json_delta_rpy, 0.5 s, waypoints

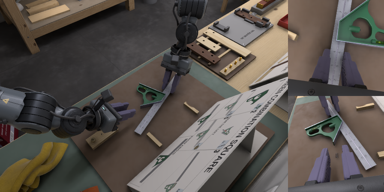R 522 -55 63, 3 84 -54, 100 -3 0, 25. L 528 137 28, 12 -42 -90, -96 -26 0, 25. Base. Camera 850 -277 622, -47 42 -78, 68 73 -1

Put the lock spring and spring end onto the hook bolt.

{"right": {"position": {"x": 0.1, "y": -0.5, "z": -11.6}, "rotation": {"roll": 0.1, "pitch": 0.0, "yaw": 2.7}}, "left": {"position": {"x": 0.0, "y": 0.1, "z": 0.6}, "rotation": {"roll": -0.2, "pitch": 0.0, "yaw": 0.0}, "grip": 0.00}}
